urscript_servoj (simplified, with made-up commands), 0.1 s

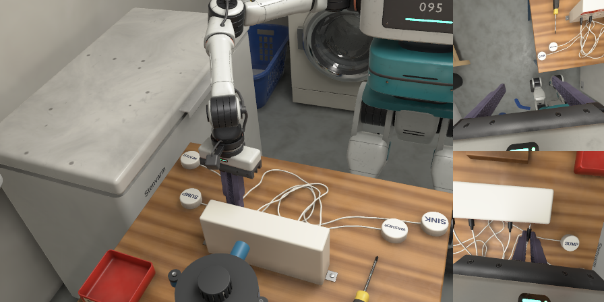R joints 98 43 -109 71 -82 74 -149, 582 -327 68, 8 -1 -100, -6 -100 0, 10. L joints 145 39 -115 97 -48 98 -128, 395 195 355, 0 0 -100, 0 -100 0, 128. Torso joints 292. Base. Camera 1218 66 894, -64 -39 -66, -41 90 -14
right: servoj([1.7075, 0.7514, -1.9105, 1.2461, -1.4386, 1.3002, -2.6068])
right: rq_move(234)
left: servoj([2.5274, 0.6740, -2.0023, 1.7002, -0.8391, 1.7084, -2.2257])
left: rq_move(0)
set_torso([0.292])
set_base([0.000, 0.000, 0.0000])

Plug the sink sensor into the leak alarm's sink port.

right: servoj([1.7001, 0.7516, -1.9033, 1.2368, -1.4366, 1.2990, -2.6857])
right: rq_move(254)
set_base([0.000, 0.000, 0.0003])
